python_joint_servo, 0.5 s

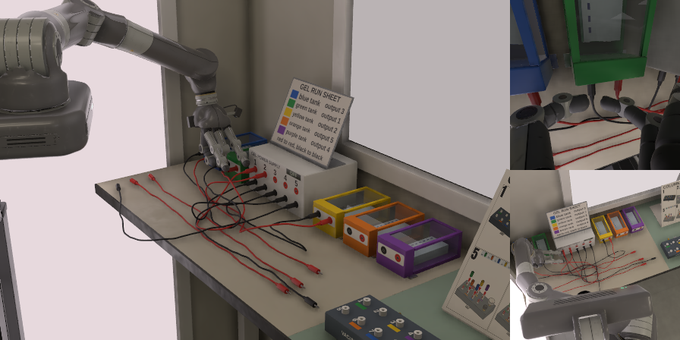R joints -84 89 -58 63 34 75 83, 463 501 823, 11 -25 -96, 33 -90 27, 15, tips 0 -21 158, 30 122 159, 0 18 160, -30 121 161. Torso joints 891. Base. Camera 293 -1493 1590, 13 92 -36, 99 -14 -1
arm.servo_j([-1.474, 1.553, -1.010, 1.103, 0.602, 1.311, 1.440])
arm.gripper.move(0.015)
arm.move_thumb(0.000, -0.021, 0.158)
arm.move_index(0.030, 0.122, 0.159)
arm.move_middle(0.000, 0.018, 0.160)
arm.move_ring(-0.030, 0.121, 0.161)
torso.move(0.891)
base.move(0.000, 0.000, 0.000)

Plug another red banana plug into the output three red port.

arm.servo_j([-1.495, 1.482, -1.009, 1.217, 0.592, 1.290, 1.384])
arm.gripper.move(0.016)
arm.move_thumb(0.000, -0.020, 0.157)
arm.move_index(0.030, 0.126, 0.157)
arm.move_middle(0.000, 0.019, 0.160)
arm.move_ring(-0.030, 0.125, 0.156)
